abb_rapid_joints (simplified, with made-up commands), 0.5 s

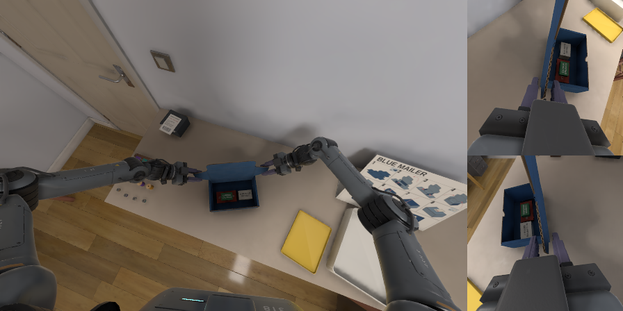R joints 43 30 -63 56 -67 16 0, 466 -122 1034, -16 71 -68, 98 19 -3, 30. L joints 63 54 -118 91 -8 19 46, 407 190 1035, 11 -72 -68, -98 -19 3, 28. Torso joints 732. Base. Head 5 69. Camera 216 5 1840, 36 3 -93, 9 -100 0
T_ROB_R: MoveAbsJ [43.4,29.6,-63.1,56.3,-67.2,15.7,0.3], v10, fine, tool0;
T_ROB_R: g_MoveTo 30.1;
T_ROB_L: MoveAbsJ [62.6,54.3,-118.2,91.4,-7.8,18.6,45.7], v10, fine, tool0;
T_ROB_L: g_MoveTo 28.3;
Set_torso [732.5];
Set_base [0.0,0.0,0.0];
Set_head [5.1,68.7];

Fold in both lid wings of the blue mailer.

T_ROB_R: g_MoveTo 0.1;
T_ROB_L: g_MoveTo 0.0;
Set_head [5.3,68.7];
